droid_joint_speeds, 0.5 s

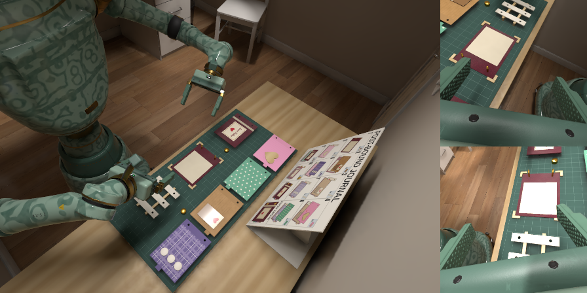R joints 50 43 -42 93 -99 84 -86, 503 -137 150, 1 83 -56, 100 -1 0, 110. L joints 51 44 -42 91 -99 86 -87, 506 148 152, 1 -82 -57, -100 0 -1, 110. Torso joints 329. Base. Camera 782 -420 780, -18 57 -80, 91 41 9

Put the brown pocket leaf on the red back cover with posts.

[0.00, 0.00, 0.00, 0.00, 0.00, 0.00, 0.00, 0.00, 0.00, 0.00, 0.00, 0.00, 0.00, 0.00, 0.00, 0.00, 0.000, 0.038, 0.036, -0.053]
